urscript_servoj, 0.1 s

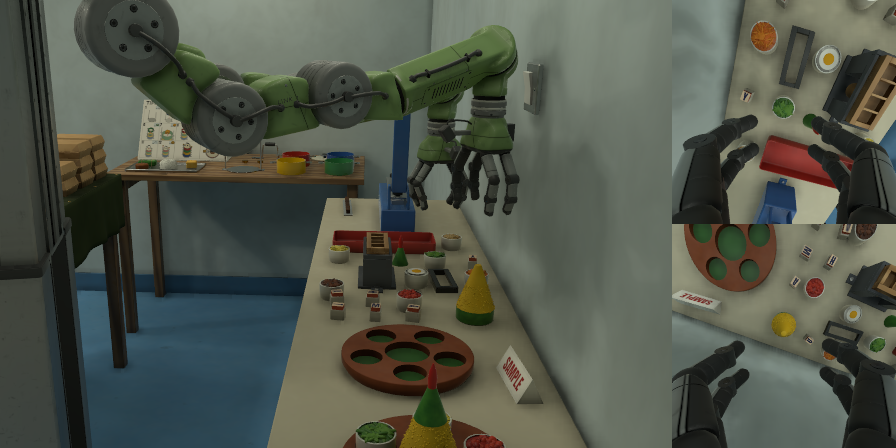R joints -15 48 39 21 129 136 46, 661 -41 230, 0 0 -100, -14 99 0, 86, tips 18 -51 147, 18 51 147, -18 51 147, -18 -51 147. L joints 4 50 22 28 44 -125 41, 690 245 156, 0 0 -100, -100 -3 0, 59, tips 18 38 147, 18 -37 147, -18 -37 147, -18 37 147. Torso joints 749. Base. Camera 155 -1112 514, 21 94 -28, 98 -22 1
servoj([-0.2628, 0.8308, 0.6821, 0.3597, 2.2516, 2.3759, 0.8041]) # right
rq_move(81) # right
set_thumb([0.018, -0.051, 0.147]) # right
set_index([0.018, 0.051, 0.147]) # right
set_middle([-0.018, 0.051, 0.147]) # right
set_ring([-0.018, -0.051, 0.147]) # right
servoj([0.0768, 0.8735, 0.3860, 0.4958, 0.7615, -2.1762, 0.7152]) # left
rq_move(136) # left
set_thumb([0.018, 0.038, 0.147]) # left
set_index([0.018, -0.037, 0.147]) # left
set_middle([-0.018, -0.037, 0.147]) # left
set_ring([-0.018, 0.037, 0.147]) # left
set_torso([0.749])
set_base([0.000, 0.000, 0.0000])

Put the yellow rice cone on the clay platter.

servoj([-0.2627, 0.8393, 0.6857, 0.3525, 2.2454, 2.3850, 0.7980]) # right
rq_move(80) # right
set_thumb([0.018, -0.052, 0.147]) # right
servoj([0.0771, 0.8730, 0.3963, 0.4967, 0.7714, -2.1921, 0.7247]) # left
rq_move(135) # left
set_index([0.018, -0.038, 0.147]) # left
set_middle([-0.018, -0.038, 0.147]) # left
set_ring([-0.018, 0.038, 0.147]) # left
set_torso([0.722])
